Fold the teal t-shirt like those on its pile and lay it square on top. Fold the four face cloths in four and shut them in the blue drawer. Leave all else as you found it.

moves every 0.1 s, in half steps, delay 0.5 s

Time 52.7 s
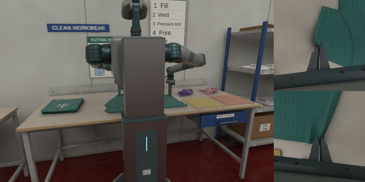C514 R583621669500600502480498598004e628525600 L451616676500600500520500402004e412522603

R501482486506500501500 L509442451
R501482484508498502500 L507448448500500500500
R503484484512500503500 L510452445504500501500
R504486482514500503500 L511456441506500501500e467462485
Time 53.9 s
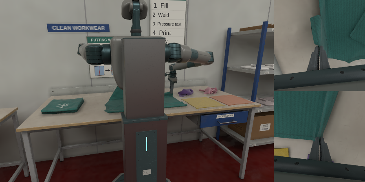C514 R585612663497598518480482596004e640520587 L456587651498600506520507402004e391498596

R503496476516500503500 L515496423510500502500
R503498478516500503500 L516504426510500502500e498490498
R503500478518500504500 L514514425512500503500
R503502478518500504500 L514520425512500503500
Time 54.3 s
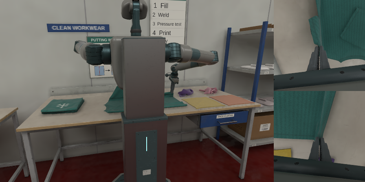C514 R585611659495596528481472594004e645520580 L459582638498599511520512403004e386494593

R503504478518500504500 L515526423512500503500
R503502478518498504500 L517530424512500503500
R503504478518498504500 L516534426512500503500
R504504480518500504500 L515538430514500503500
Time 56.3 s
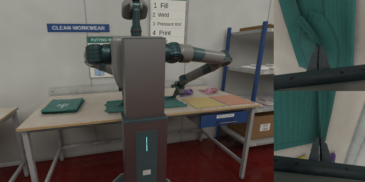C514 R588617645487573567485432571004e655521559 L470612587491591542518542411004e407527601

hold
hold
hold
R498496500 L500500500
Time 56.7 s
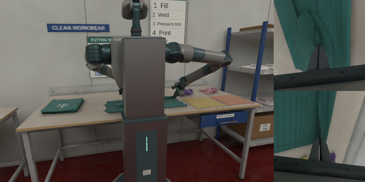C514 R588618645487571569486430570004e655521559 L470616585491590543518543412004e408530600

L500500502502500500500
hold
hold
L498498498
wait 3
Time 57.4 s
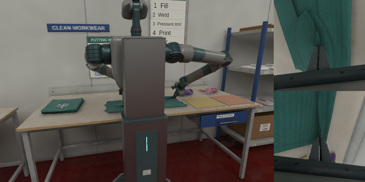C514 R588618645487571569486430570004e655521559 L470616586491590543518544412004e408530600

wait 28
R498494502500500500510 L498498502494500499510
R497488505500498500523 L497498505490500498516
R496484509 L496496507486500497500
R496484509502498500513 L496498507484500497510
R496486509 L496496507484500497500
R496486507 L496496509485500495500
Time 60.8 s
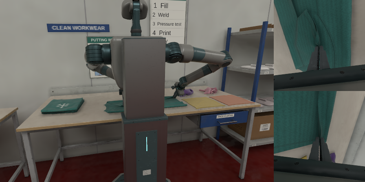C514 R588618645487571569486430570007e655521559 L470616586491590542518543412011e408530600

R497488505
hold
hold
hold
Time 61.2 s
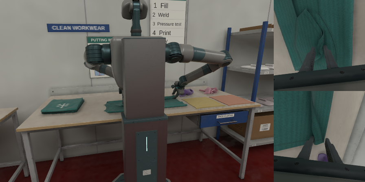C514 R588615647486571569485429569040e655520559 L469616588492594534519535408030e403525600

hold
hold
hold
R499496496498500500500 L498500498496500499500e496488501
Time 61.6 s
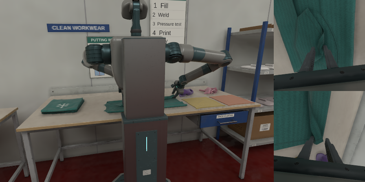C514 R587614648486571569485429569040e655520559 L469616589494595530519531407030e400523599

R500496492496500499503 L499504496490500498500
R503494486494502499500 L499508494482500496500
R504492482490502498506 L500510490475500494497
R505490477488502497500 L502508482469500493500
R504488472486500497500 L506506475467500493497
R505488468484500497500 L510504461473500494500
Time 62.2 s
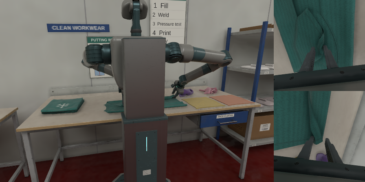C514 R587614647486571569485430570040e655520559 L469616588494596528519529406030e399522599

R505486466482500496504 L511502451481500494495
R507486467482500496500 L513502441487500495497
R506484464480500496500 L512498437488500497500
R506478462475500494500 L511490441492500498500
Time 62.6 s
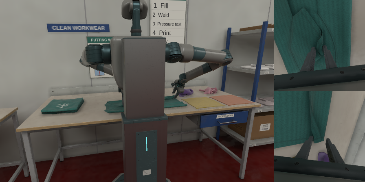C514 R588613644487576564485435574046e656518558 L470618586497599512520512403025e395520597

R507472459469500493500 L509480451
R507466460463500492500 L507468460e514482509
R505464460463500492500 L504460472500500500506e514474509
R503464466469500493500 L498454483
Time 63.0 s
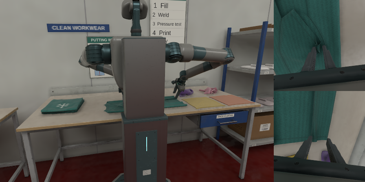C514 R590611639489582556484443580050e657515555 L472618577500600502520502402022e395522597

R504468472477500495500 L490456490500500500504
R503470476482500496500 L479456493
R503474478484500497500 L471458494498500500503
R502474482486500497500 L460458493
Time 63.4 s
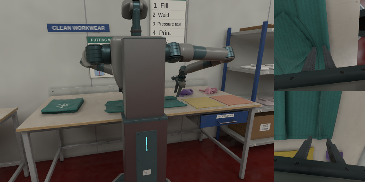C514 R591606632492592539482460590050e657513555 L473614570500600500520500402028e397521598

R501478484486500497500 L452458494500500500503
R501480488488500497500 L451462498500500500500
R500482492488500497500 L464472498
R499488494 L480486500
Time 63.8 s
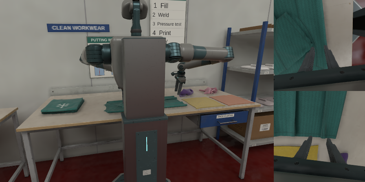C514 R592601628494596527481472594050e657512556 L471606569500600500520500402035e394515598

hold
hold
hold
hold
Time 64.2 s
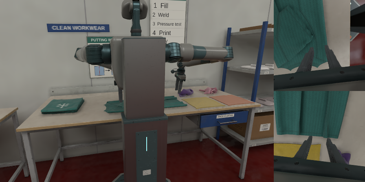C514 R592598626496598520481479596050e656512557 L463600569500600500520500402038e386509594

R494500509498500500496
R491506523494498499486
R487514540490498498500e475514560
R485522552489500496488
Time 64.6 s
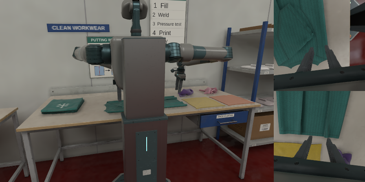C514 R592598626496598518481481596050e656512558 L462600569500600500520500402038e385508593

R481532559485500495500
R479542561483500494488
R481552557481500494500
R485558550482500496500
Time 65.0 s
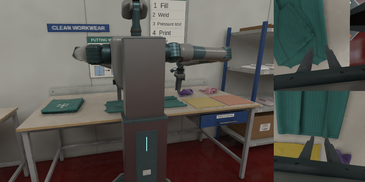C514 R591599629496599515480484597036e654514562 L462600569500600500520500402038e385508593

R490560539488500497500
R492558529494498499497
R494550519500500498500
R496538509
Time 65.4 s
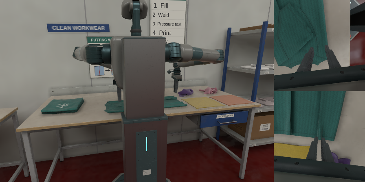C514 R588606640499600505480495598012e647518577 L462600569500600500520500402038e385508593

R497522505502500498500
hold
hold
R500498498
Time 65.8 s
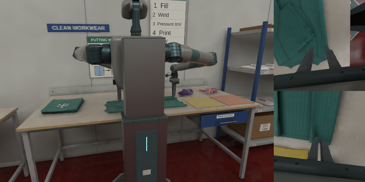C514 R587616646500600499479501598008e641524585 L462600569500600500520500402038e385508593

hold
hold
R500498492
R501498486
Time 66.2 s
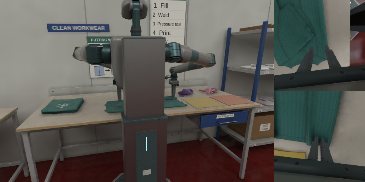C514 R587619647500600500479500598008e640525586 L462600569500600500520500402038e385508593

R505500477
R507500469
R509500459500502502500
R510498453
R511498449
R509498449500500500500
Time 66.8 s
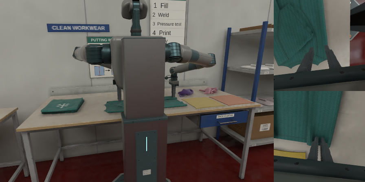C514 R587619646500600500479500598008e641525585 L462600569500600500520500402038e385508593

R511498449
R509498451500500500504
R506492452
R504486454500500500505
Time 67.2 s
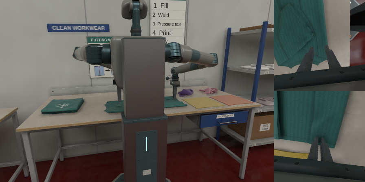C514 R589620639500600500480500598008e644524580 L462600569500600500520500402038e385508593

R501474457
R499464459500500500505
R497458465500502500500
R494456470500506500505
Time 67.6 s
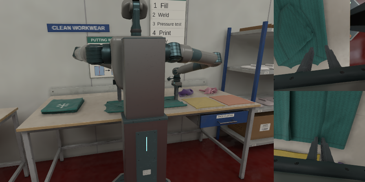C514 R590620631500600500480500598012e648522574 L462600569500600500520500402038e385508593

R489458475498512500500
R484458478498520500506
R478458481500524500500
R473460482500526500505
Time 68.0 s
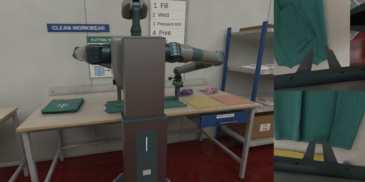C514 R591616624500600501480499598022e651519569 L462600569500600500520500402038e385508593

R471462483500524500500e496492511
R470466485500520500500e492490517
R475472491500516500500e493496515
R479480493500512500500e493498515
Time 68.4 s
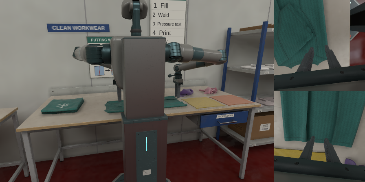C514 R589609620500600500488500599033e652517568 L462600569500600500520500402038e385508593

R487488495
R493492496
hold
hold
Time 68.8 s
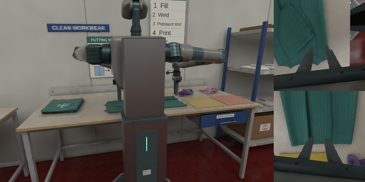C514 R584603618500600501502499600038e651516569 L462600569500600500520500402038e385508593

hold
B499497500
B496489500
B492478500
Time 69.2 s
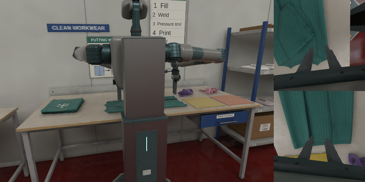C514 R582601617500600500506500600038e651516570 L462600569500600500520500402038e385508593

B488467501
B484456501
B481448500
B479443500
B479439501
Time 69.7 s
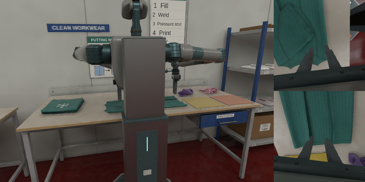C514 R585601617501600500506500600038e656516569 L464600569500600500520500402038e390508592

B478438501
B479440500
B480444500
B482450500
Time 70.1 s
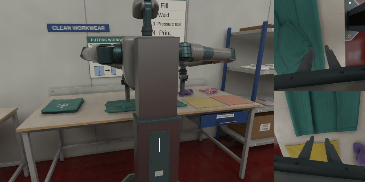C514 R606601614500600500506500600038e678516566 L486600566500600500520500402038e412508589

B484458501
B488468500
B493479500
B497490500
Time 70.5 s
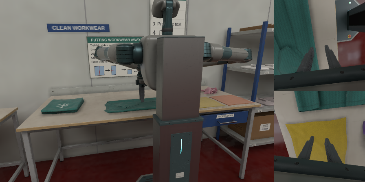C514 R633601610500600500506500600038e704516563 L513600562500600500520500402038e438508585

hold
hold
hold
hold
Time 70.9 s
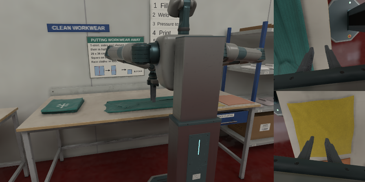C514 R650601607500600500505500600038e719516561 L530600559500600500520500402038e453508582

hold
hold
hold
hold
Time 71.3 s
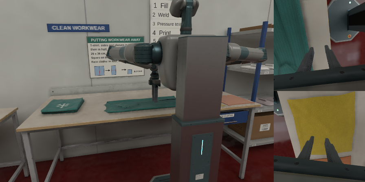C514 R651601608500600500505500600038e720516561 L531600559500600500521500402038e453508582

R489498495500504500500 L497498512500504500503
R479498491500510500503 L497498530500510500500
R466500488500516500500 L498498557500518500500
R452500485500522500500 L495500577500524500500
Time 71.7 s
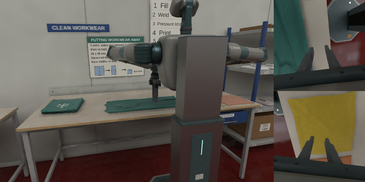C514 R652601608500600500505500600038e720516560 L532600559500600500520500402038e454508582

R441502481500528500500 L497500598500532498500
R431502479500532500500 L500500611502536498500
R429502476500534500500 L505502614502540498500
R429504478500536500503 L510502613502540500503
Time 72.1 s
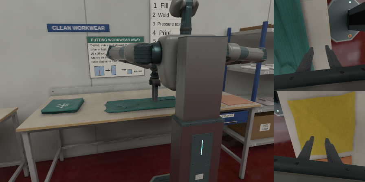C514 R649601607500600500508500600041e719516562 L531600562500600500517500401041e453506582

R431504479500536500500 L515502610502540500500e531488517
R433504479500536500500 L517502606502540500500e538490521
R433504479500536500500 L521504601502540498500
R437506480500536500504 L524504595502540498500
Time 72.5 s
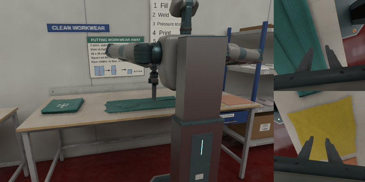C514 R640602604500600500525500597041e715520570 L531600579500600499499499400041e452502581

R438506482500536500500 L528504588502540498500
R442506483500536502500 L529504582502542500503
R446506484500536502500e456518540 L533504575502542500500
R448508484500534500500 L534506569502540498500
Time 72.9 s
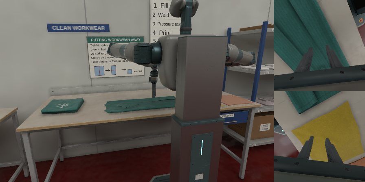C514 R628603601500600500545499589041e708524579 L534601598500600499475499403044e458501585

R450508485500532500500 L539508564502540498500
R450510487500532500503 L541510562502540498500
R454510488500532500500 L550512562502540500500
R456512488500532500504 L556512562502540500500e577524523
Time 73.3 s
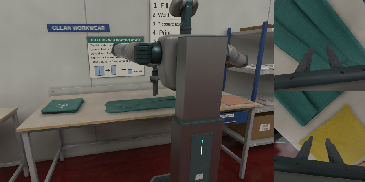C514 R618604599500600500563500578045e700528586 L539602613500600499453499412047e466503588

R456512488500530500500 L563514557502540500500e585524523
R457512489500530500505 L568516556502540498503e584526519
R459514489500530500500 L570518552502540498500
R459514489500532502500 L575520549502540498500
